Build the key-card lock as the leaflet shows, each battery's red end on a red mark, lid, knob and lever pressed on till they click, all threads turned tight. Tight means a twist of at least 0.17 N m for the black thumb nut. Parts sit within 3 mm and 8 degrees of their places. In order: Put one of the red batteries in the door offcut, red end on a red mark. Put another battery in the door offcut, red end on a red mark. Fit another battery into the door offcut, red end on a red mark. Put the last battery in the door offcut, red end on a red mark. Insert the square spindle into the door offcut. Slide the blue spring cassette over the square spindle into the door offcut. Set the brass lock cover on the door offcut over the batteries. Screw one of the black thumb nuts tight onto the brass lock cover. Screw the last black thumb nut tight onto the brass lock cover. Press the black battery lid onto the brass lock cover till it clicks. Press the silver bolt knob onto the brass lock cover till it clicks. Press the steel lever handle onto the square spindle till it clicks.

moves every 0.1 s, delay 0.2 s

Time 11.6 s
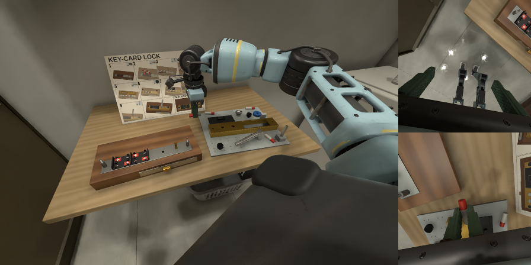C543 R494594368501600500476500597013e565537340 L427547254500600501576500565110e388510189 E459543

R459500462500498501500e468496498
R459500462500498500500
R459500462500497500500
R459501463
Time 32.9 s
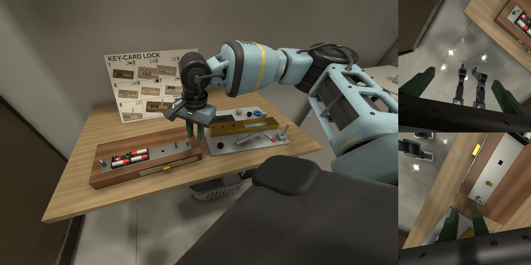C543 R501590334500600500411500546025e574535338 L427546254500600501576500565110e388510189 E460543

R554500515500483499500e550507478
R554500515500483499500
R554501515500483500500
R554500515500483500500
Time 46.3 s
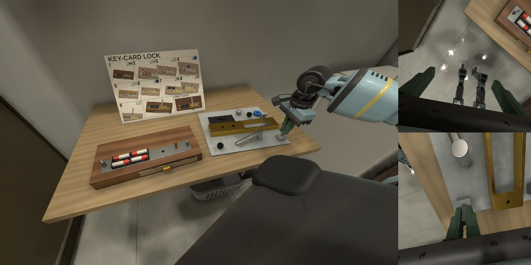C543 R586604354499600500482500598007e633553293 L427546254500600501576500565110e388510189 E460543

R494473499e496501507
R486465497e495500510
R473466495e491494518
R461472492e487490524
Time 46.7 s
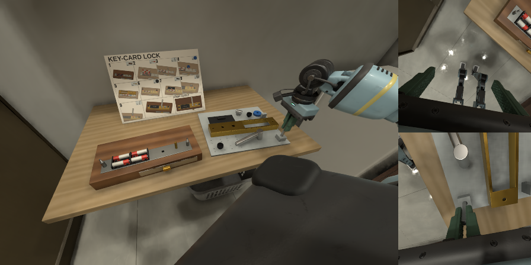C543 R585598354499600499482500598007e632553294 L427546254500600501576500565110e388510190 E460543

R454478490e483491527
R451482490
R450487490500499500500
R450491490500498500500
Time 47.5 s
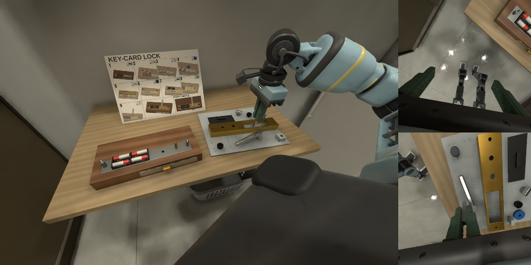C543 R548581347500600500479500598007e616544317 L427547254500600501576500565110e388510190 E460543

R448500489500498500500e460486525
R449500490500497501500e458485522
R449499490
R449500489500498501500
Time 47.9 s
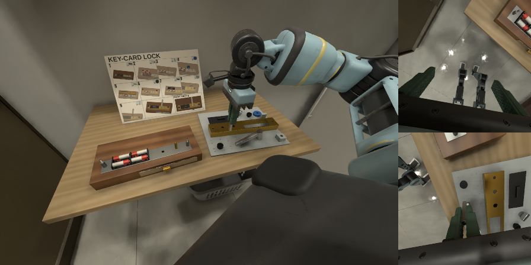C543 R525580342501600500477500597007e600538329 L427547254500600501576500565110e388510189 E459543

R449500489500497500500
R449500489e452490511
R449502489500498500500e451492508
R450505489500498500500e450496505
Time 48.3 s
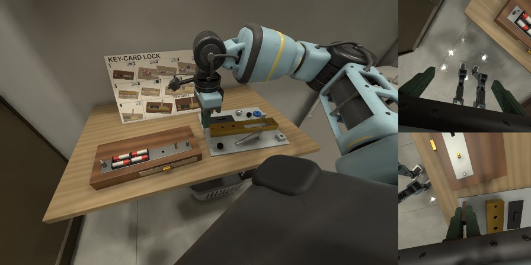C543 R503580338501600500473500596007e579534337 L427547254500600501576500565110e388510190 E460543

R452510490500497501500e454498502
R457516491
R465519493500498501500
R476521495
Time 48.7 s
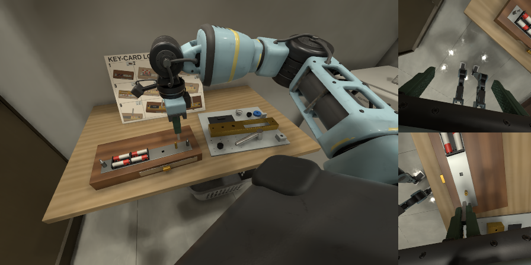C543 R481583333501600500470500595007e557531339 L427547254500600501576500565110e388510190 E460543

R486516497500499500500
R493511498
R497505500
hold
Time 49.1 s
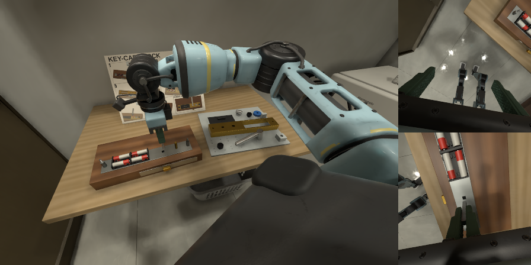C543 R470591330501600500468500595007e545535339 L427546254500600501576500565110e388510189 E460543

hold
hold
R500505500
R500510499
R500514499
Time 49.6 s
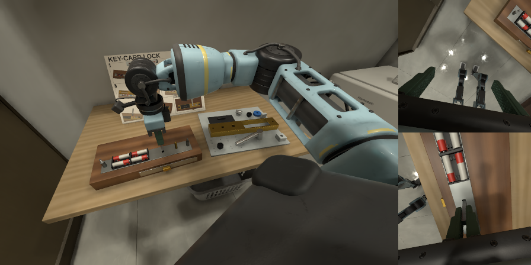C543 R469592330501600500468500595007e545535339 L427546254500600501576500565110e388510189 E460543

R500516500500499501500
R500516500
R500513500500500500500
R500507500
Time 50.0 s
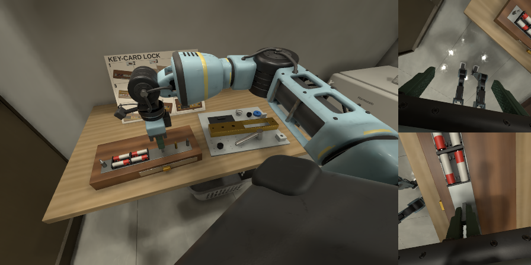C543 R469598330500600500467500594007e545538339 L427546254500600501576500565110e388510190 E460543

hold
hold
R500501500500500500511
hold
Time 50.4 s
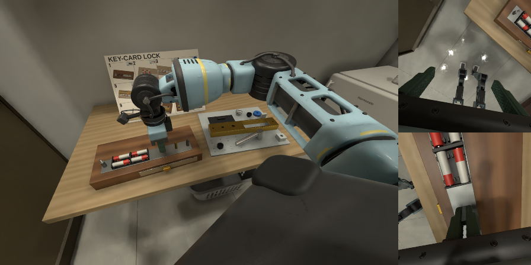C543 R469601330500600500467500594007e545540339 L427546254500600501576500565110e388510190 E460543

hold
hold
R500495500
R500489500
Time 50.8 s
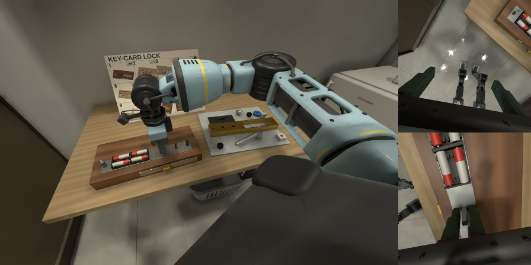C543 R469601330500600500467500594018e545540339 L427546254500600501576500565110e388510189 E460543

R502479502
R507467505500502500500
R518468512500504500500e520483500
R533482521500506500500
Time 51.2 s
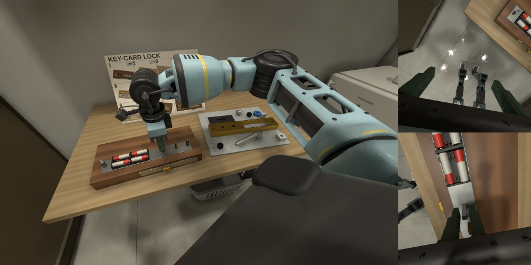C543 R469597331500600500467500594018e545538339 L427546254500600501576500565110e388510189 E460543

R543494528500508500540
R546498530500508500500
R546500530500508500500
R545500529500508500500e541504495
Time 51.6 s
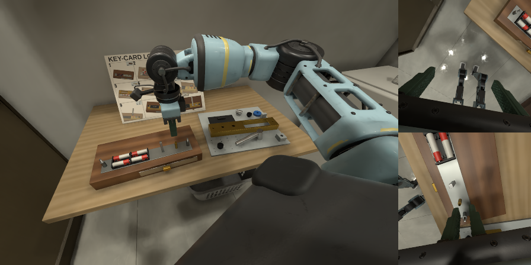C543 R482587339500600500476500597022e559534340 L427546254500600501576500565110e388510190 E460543

R545500529500508499500e538502493
R545500530500508499500e537502491
R545500530500508500500
R546500529500508500500
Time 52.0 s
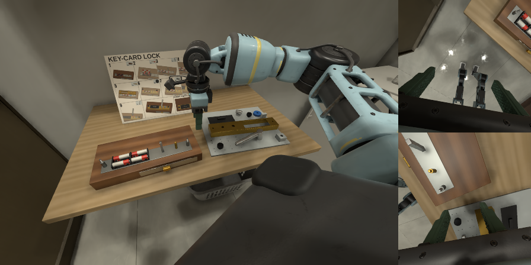C543 R502587352500600500487500599058e577536338 L427546254500600501576500565110e388510189 E460543

R545499529500508500500
R545500529500508499500
R545501530500508499500
R545501529500508500500
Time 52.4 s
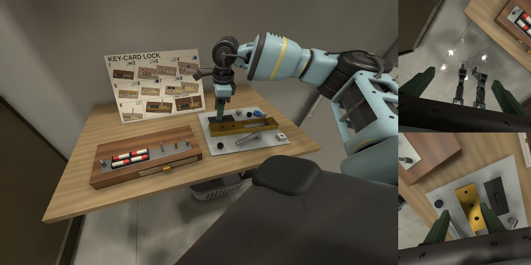C543 R522587364499600500500500600058e592539333 L427546254500600501576500565110e388510189 E460543

R545501529501508500500
R545503529501508499500
R544507528500508499500e509502494
R544512528500508500500e508502494
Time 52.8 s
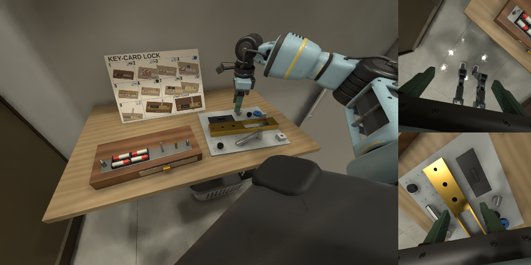C543 R542587377499600500512500599058e601541329 L427546254500600501576500565110e388510189 E460543

R542517528500509500500e505503496
R540521526500509500500e503504499
R534522522501507500500e500504500
R528521518501506499500e499503501
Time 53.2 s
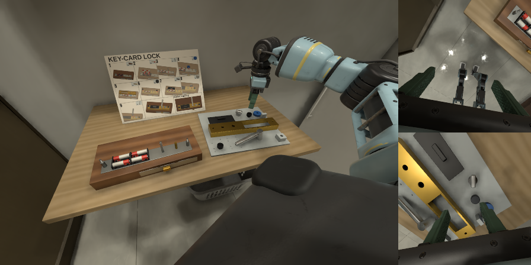C543 R561593390500600499525501597058e604543327 L427547254500600501576500565110e388510190 E460543

R519517513500504500500
R511512508500502500500
R506506504
hold
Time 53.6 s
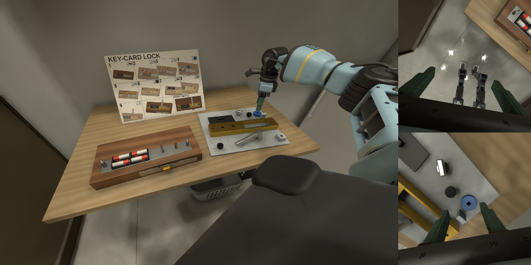C543 R573601398499600499533501594058e603544327 L427547254500600501576500565110e388510189 E460543

R500500500500501500500
R500500500
hold
R500503500
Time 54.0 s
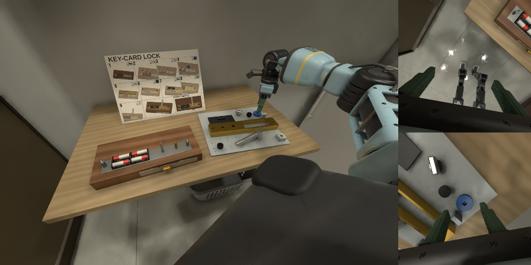C543 R575603399499600499535501594058e603545328 L427547254500600501576500565110e388510190 E460543

R500508500500499500500
R500515500
R500520500500499500500
R500520500
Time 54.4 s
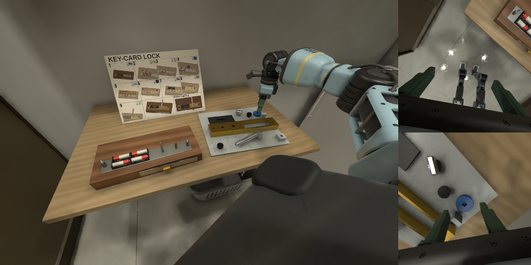C543 R575605399499600499534501594058e603545328 L427547254500600501576500565110e388510190 E460543

R500514500
R500508500
R499503500501499500500
hold
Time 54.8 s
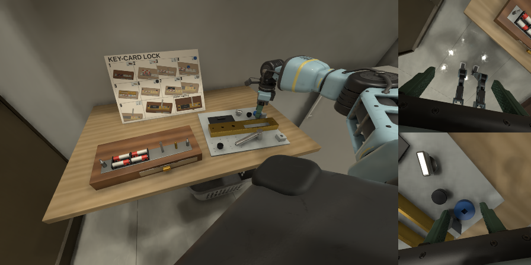C543 R575612399500600499534501594058e602547328 L427547254500600501576500565110e388510189 E460543

R500500500500500500500
R501500500499500500460
R500500500500500500460
R500500500500500500460
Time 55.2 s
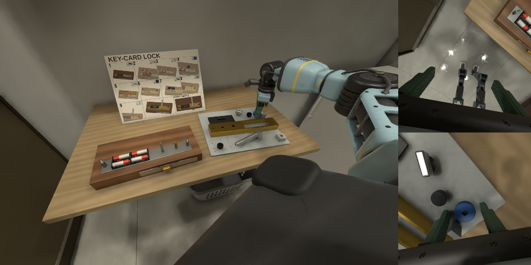C543 R575613399500600500533500594058e602547328 L427547254500600501576500565110e388510190 E460543

R500500500500500500462
hold
hold
hold
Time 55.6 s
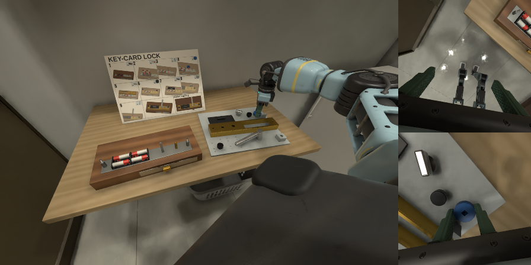C543 R575613399500600500533500594038e602547328 L427547254500600501576500565110e388510190 E460543

hold
R499493500
R497486498
R487478491
R476473484500499500500
R469469480500498500500
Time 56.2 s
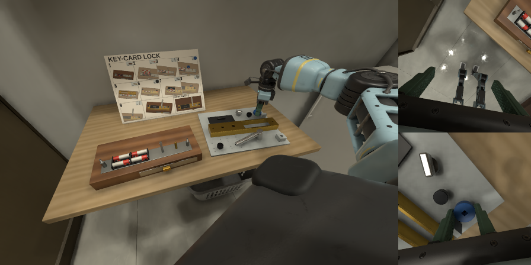C543 R574610398500600500533500594038e603546328 L427547254500600501576500565110e388510189 E460543

R466468478
R464471477499499500500
R462475476499498500500
R459479474500498500500e492491505 Le500500500
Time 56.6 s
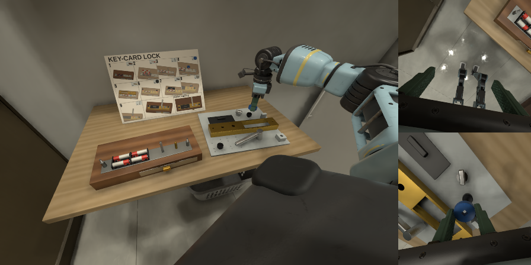C543 R562597390500600500531500595038e605544326 L427547254500600501576500565110e388510190 E460543

R458483473500498500500
R458488473
R457493472499498500500
R456497472
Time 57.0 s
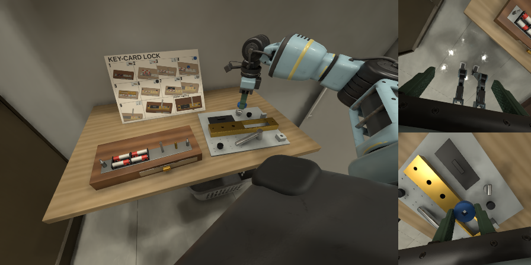C543 R544588379500600500528500596038e601541328 L427547254500600501576500565110e388510190 E460543

R455499472500498500500
R456500472500498501500e476493510
R456500472500498501500e474492510
R456500472e471493510
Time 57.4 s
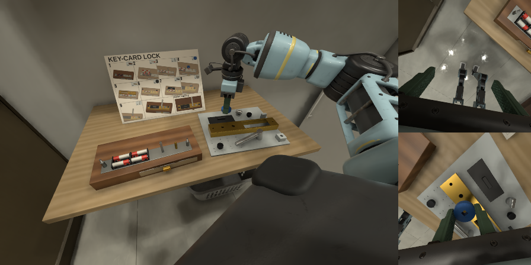C543 R525586367501600500526500597038e593539333 L427547254500600501576500565110e388510190 E460543

R456500471500499500500e467494510
R456500471500498500500e465495509
R456500471e464493507
R456500472499498501500
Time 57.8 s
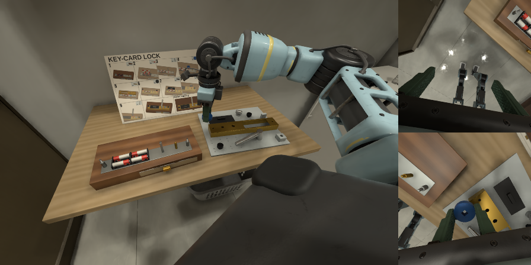C543 R506586354501600501524499597038e580536337 L427547254500600501576500565110e388510190 E460543

R456500472
R458502472500498500500
R459502474
R465504478500499500500
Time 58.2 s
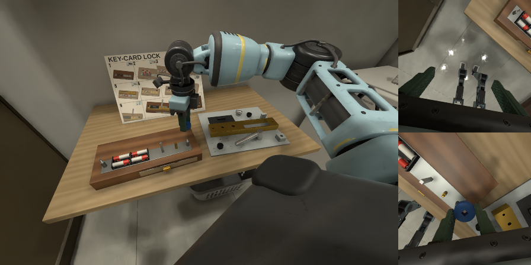C543 R487586342500600500521500598038e563534340 L427547254500600501576500565110e388510190 E460543

R473506482
R482505488500499501500e484499498
R490504494e490497498
R496503498
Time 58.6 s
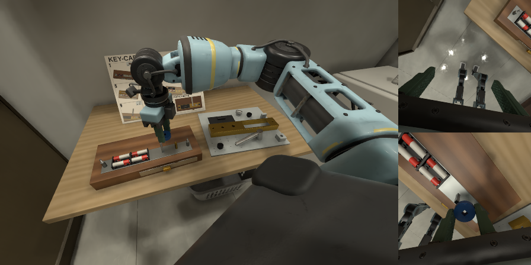C543 R471588332501600500520499598038e547534339 L427547254500600501576500565110e388510190 E460543

R499501499
hold
hold
R501505500
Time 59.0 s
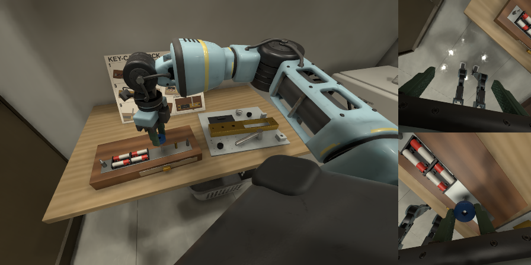C543 R469589330500600500519499598038e545533339 L427546254500600501576500565110e388510189 E460543

R501510500
R500514500
R500517500
R500521500
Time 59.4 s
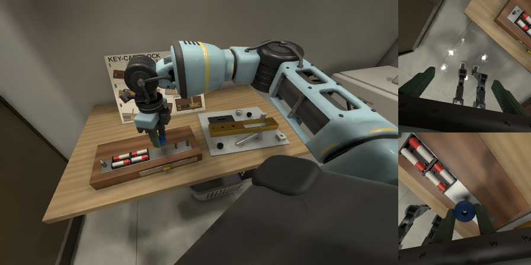C543 R469591330500600500519500598038e545534339 L427547254500600501576500565110e388510190 E460543

R500523500
R500520500
R500514500
hold
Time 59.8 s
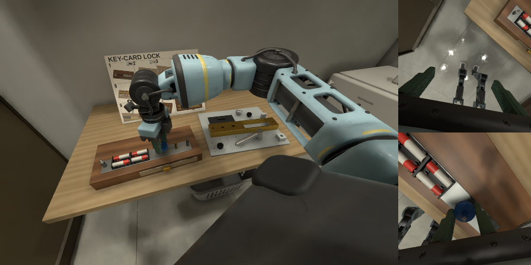C543 R469600330500600500519500598038e544538339 L427547254500600501576500565110e388510190 E460543

hold
R500500500
hold
R500500500500500500512
hold
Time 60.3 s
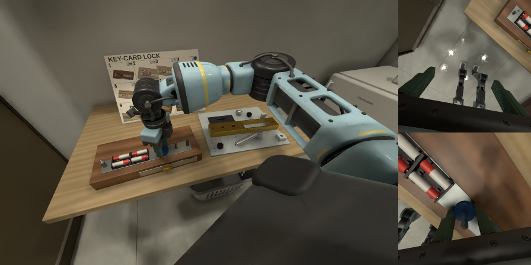C543 R469603330500600500519500598038e544540339 L427547254500600501576500565110e388510190 E460543

hold
hold
R500499500
R500493500
R500485500
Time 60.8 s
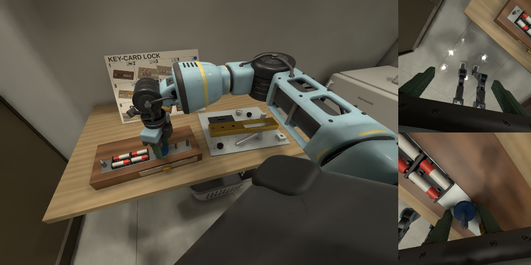C543 R469603330500600500519500598050e544540339 L427547254500600501576500565110e388510190 E460543

R502472501500502500500
R506463503500506500500
R519470510499520500500e520483500
R533483517499534500526
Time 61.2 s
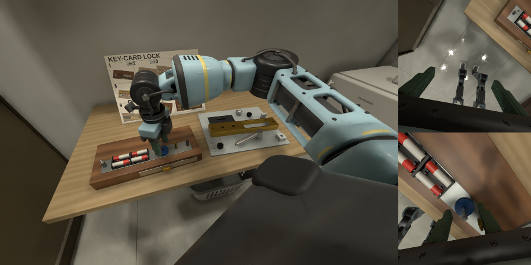C543 R469597330500600501520499598050e545537339 L427547254500600501576500565110e388510189 E460543

R541493521500540500500
R544498522500542499500
R544500523500542499500
R544500523500542500500
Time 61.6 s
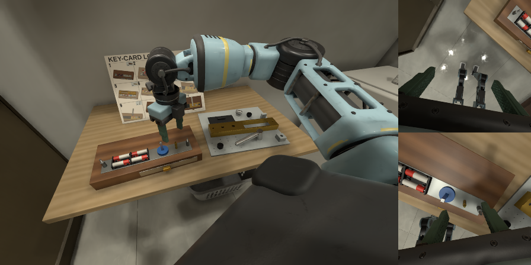C543 R481588337500600500560500580071e558533340 L427547254500600501576500565110e388510189 E460543

R544500522500541500500e540503493
R544500522500541500500e538502491
R543500522500542500500e536505490
R543501523500542500500e533506489
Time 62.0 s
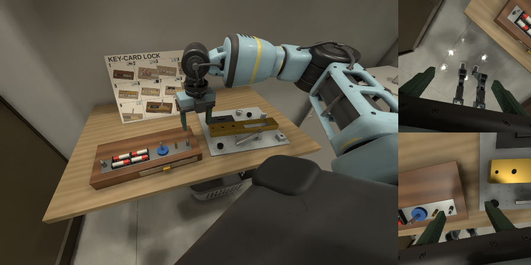C543 R501587346500600500596500529076e577534338 L427547254500600501576500565110e388510189 E460543

R543504522499542500500e531507488
R542507521500541500500e530509487
R540512520500541499500e525509488
R538516519500541499500
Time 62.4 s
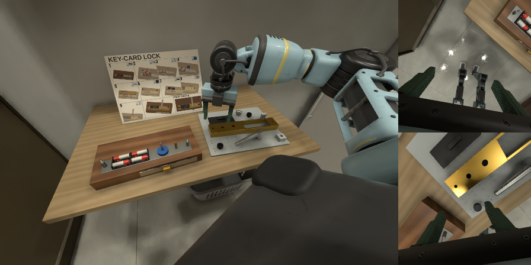C543 R520588356500600500594500466076e593537333 L427547254500600501576500565110e388510190 E460543

R535520518500540500500
R532522517500538500500
R526520514500531500500
R520517510500524500500
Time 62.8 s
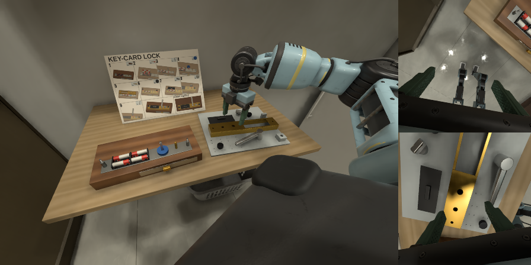C543 R537595364500600499556499417076e603542327 L427546254500600501576500565110e388510189 E460543

R513512507500516500500
R507507504500510500500
R503503502
R501501500
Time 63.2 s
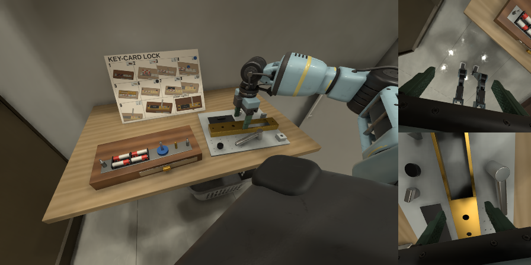C543 R546602369500600499521499402076e607544324 L427546254500600501576500565110e388510189 E460543

hold
hold
R500505500
R500510500
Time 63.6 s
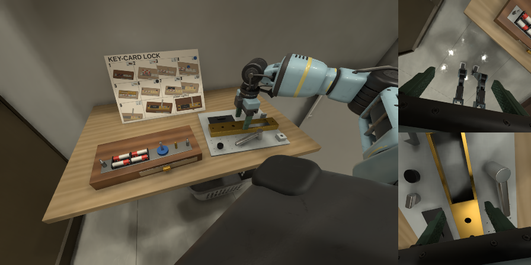C543 R547603370500600499517499401076e608545324 L427546254500600501576500565110e388510190 E460543

R500516500
R499519500
R499516500
R500509501
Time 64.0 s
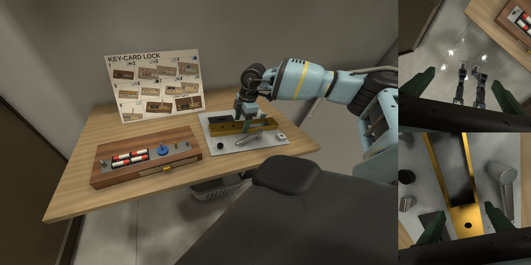C543 R546609370500600499517499402076e608545324 L427546254500600501576500565110e388510190 E460543

R500504500
R500501500
hold
R500500500500501500460
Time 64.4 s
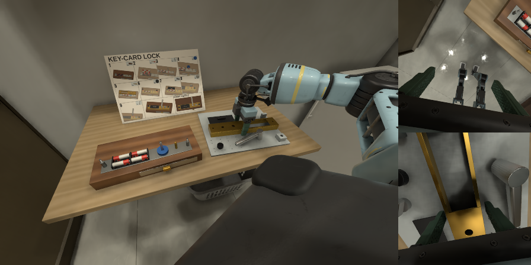C543 R546612370500600499517499402076e607546325 L427546254500600501576500565110e388510190 E460543

R500500500500501500460
R500500500500500500460
R500500500500500500460
R500500500500500500490
R500500500500500500490
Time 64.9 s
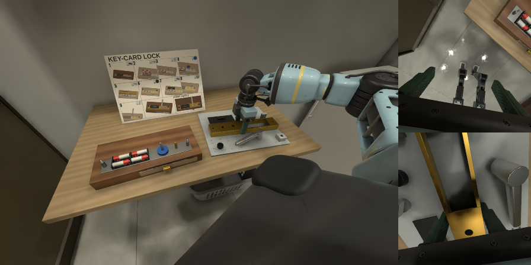C543 R546612370500600499516499401058e607546325 L427546254500600501576500565110e388510190 E460543

R500500500500500500490
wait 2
R500493500
R499485499500498500500
R492474496501490500500
R484466492501480500500
R475464489500469500500e489488508 Le500500500
